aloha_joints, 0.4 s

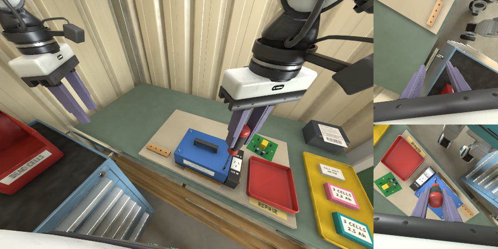R joints 134 28 -107 111 -52 82 53, 352 -86 258, 1 0 -100, -37 93 0, 29. L joints 108 67 -81 106 -76 112 -28, 400 350 257, 1 -1 -100, -94 -34 0, 54. Torso joints 376. Base. Head 8 45. Camera 150 11 498, 70 10 -71, 14 -99 0
[1.882, 1.176, -1.411, 1.843, -1.321, 1.956, -0.493, 0.42, 2.344, 0.490, -1.873, 1.944, -0.914, 1.438, 0.928, 0.22, 0.376, 0.000, 0.000, 0.000, 0.138, 0.787]

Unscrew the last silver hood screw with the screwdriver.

[1.883, 1.174, -1.411, 1.840, -1.320, 1.957, -0.493, 0.42, 2.186, 0.522, -1.707, 1.938, -1.008, 1.554, 0.040, 0.00, 0.376, 0.000, 0.000, 0.000, 0.139, 0.787]
